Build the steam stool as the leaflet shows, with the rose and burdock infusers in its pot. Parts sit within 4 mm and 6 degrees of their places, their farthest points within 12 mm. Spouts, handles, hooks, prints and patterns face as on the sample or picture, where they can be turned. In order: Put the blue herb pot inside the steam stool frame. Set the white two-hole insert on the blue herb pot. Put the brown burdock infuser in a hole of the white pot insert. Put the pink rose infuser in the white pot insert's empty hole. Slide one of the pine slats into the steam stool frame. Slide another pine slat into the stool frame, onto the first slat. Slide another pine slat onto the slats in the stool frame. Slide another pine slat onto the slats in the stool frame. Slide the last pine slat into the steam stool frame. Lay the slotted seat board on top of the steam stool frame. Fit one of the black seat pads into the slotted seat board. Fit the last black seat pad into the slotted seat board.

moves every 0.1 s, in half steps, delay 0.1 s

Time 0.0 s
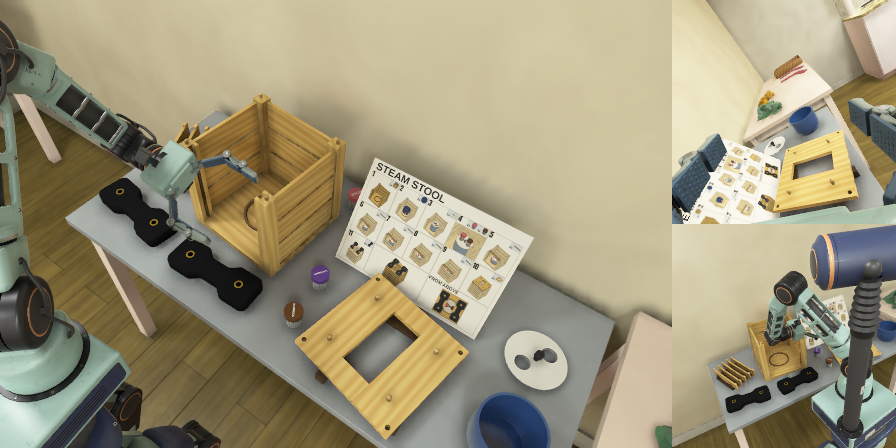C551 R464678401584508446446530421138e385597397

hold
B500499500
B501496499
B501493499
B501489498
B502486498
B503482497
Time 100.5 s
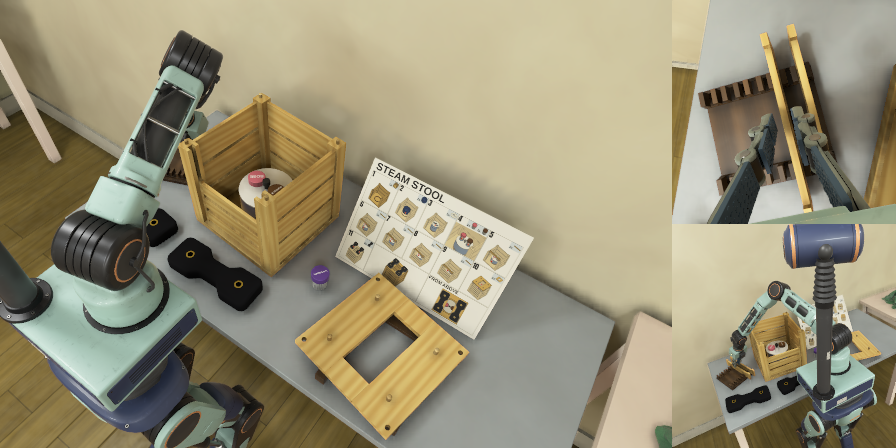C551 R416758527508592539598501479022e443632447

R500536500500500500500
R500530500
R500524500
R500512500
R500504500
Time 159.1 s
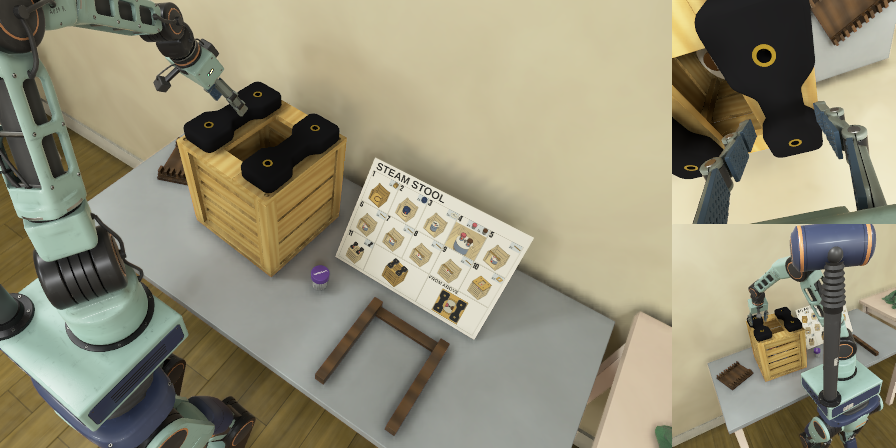C551 R448683491530588537423500563074e401581393

R497440482
R498460487
R499482495
hold
hold
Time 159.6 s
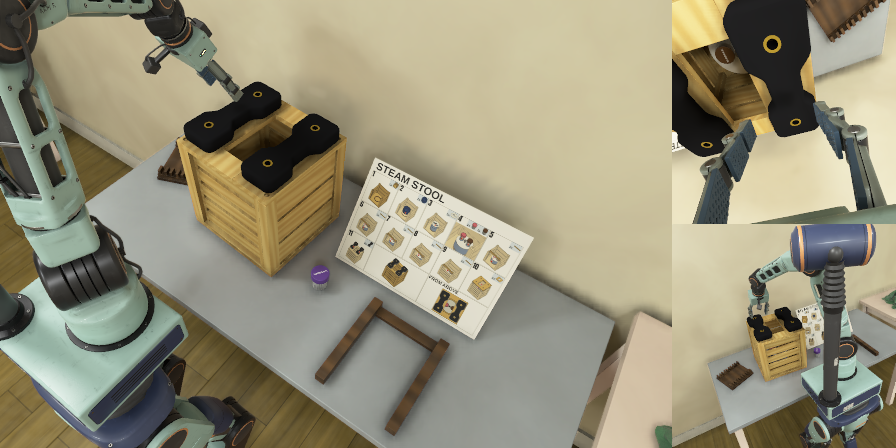C551 R447671487530588536423500563074e405577383

R500500500
hold
hold
hold
hold
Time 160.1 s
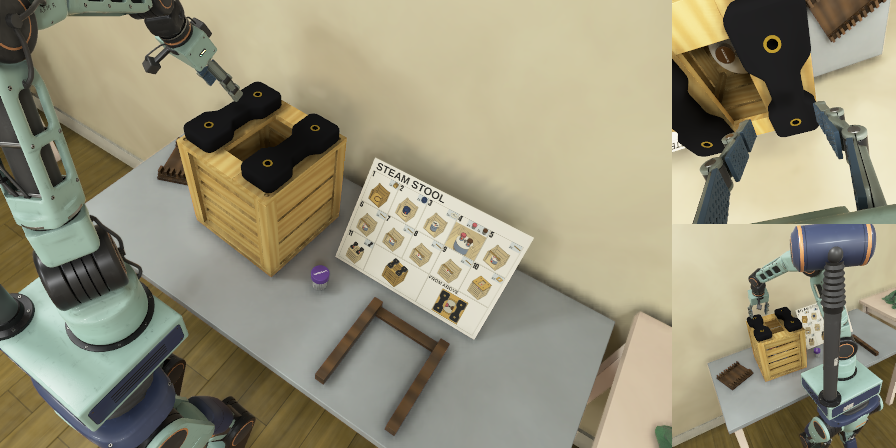C551 R447671487530588536423500563074e405577383

hold
hold
hold
hold
hold
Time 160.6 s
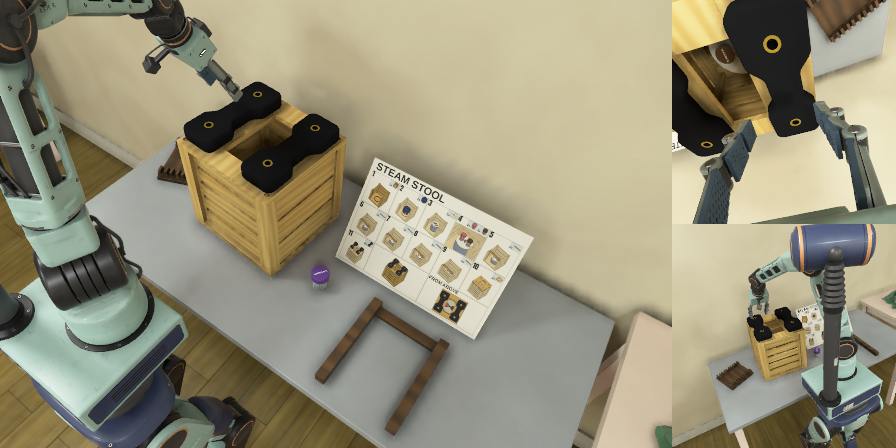C551 R447671487530588536423500563074e405577383

done
